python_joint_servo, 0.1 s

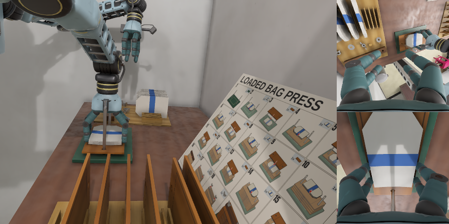R joints 93 -4 -120 82 98 -61 78, 410 69 43, 0 0 -100, 100 8 0, 89, tips 19 -52 131, 19 53 131, -19 53 131, -19 -52 131. L joints 66 74 -50 94 -74 102 -74, 448 358 265, -4 -37 -93, -10 -92 38, 50, tips 19 33 131, 19 -33 131, -19 -33 131, -19 33 131. Torso joints 739. Base. Camera 517 -639 333, 10 96 -27, 99 -7 10
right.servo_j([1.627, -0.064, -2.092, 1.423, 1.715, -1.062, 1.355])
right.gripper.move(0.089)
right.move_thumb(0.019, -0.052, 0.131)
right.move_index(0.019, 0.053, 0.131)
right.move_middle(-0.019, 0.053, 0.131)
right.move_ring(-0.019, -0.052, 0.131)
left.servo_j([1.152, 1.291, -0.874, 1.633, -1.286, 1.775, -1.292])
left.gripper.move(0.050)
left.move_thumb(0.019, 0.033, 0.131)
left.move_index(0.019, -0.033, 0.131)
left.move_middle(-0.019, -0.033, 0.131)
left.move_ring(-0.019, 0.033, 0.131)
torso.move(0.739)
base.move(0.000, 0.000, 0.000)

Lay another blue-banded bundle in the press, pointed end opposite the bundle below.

right.servo_j([1.639, -0.071, -2.107, 1.425, 1.731, -1.049, 1.355])
right.gripper.move(0.093)
right.move_thumb(0.019, -0.055, 0.131)
right.move_index(0.019, 0.056, 0.131)
right.move_middle(-0.019, 0.056, 0.131)
right.move_ring(-0.019, -0.055, 0.131)
left.servo_j([1.149, 1.293, -0.875, 1.634, -1.286, 1.771, -1.294])
left.move_thumb(0.019, 0.034, 0.131)
left.move_index(0.019, -0.034, 0.131)
left.move_ring(-0.019, 0.034, 0.131)
torso.move(0.741)
